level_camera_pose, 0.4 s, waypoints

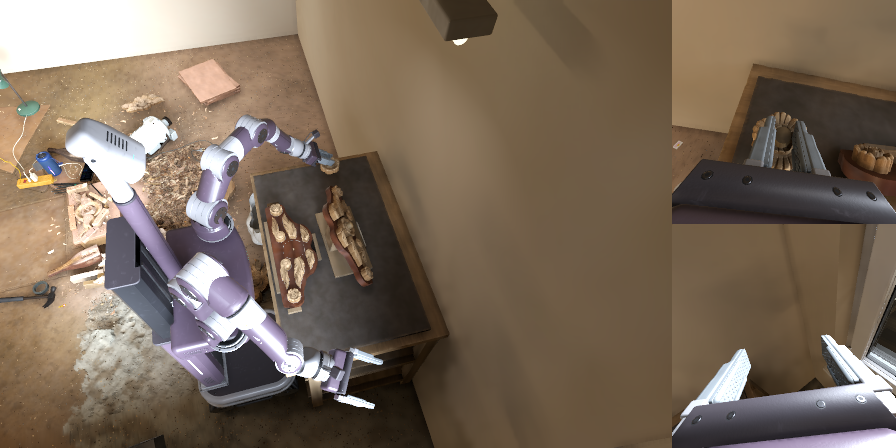R 104 1105 244, 89 41 -18, -24 11 -96, 94. L -8 1379 1209, 77 61 19, 24 0 -97, 25. Base. Camera 2302, 1 84 54, 100 -1 0
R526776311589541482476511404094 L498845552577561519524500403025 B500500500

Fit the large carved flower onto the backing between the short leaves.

L488819524578561491489500401000
